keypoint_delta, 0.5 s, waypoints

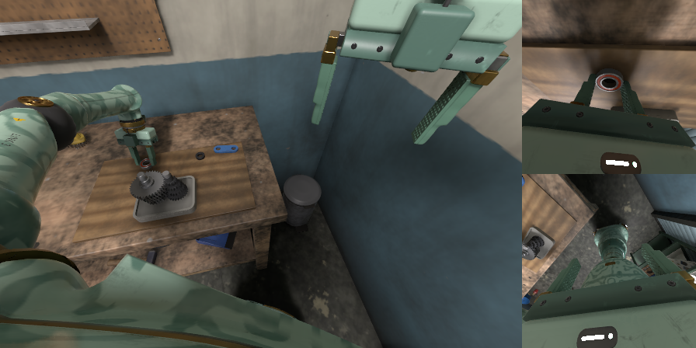R 131 143 195, 0 100 0, 95 0 -31, 110. L -417 513 463, -1 94 -34, 100 0 -3, 45. Base. Camera 542, 0 78 62, 100 0 0

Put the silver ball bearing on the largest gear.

R500500500 L531400454482501499511501503 B500500500
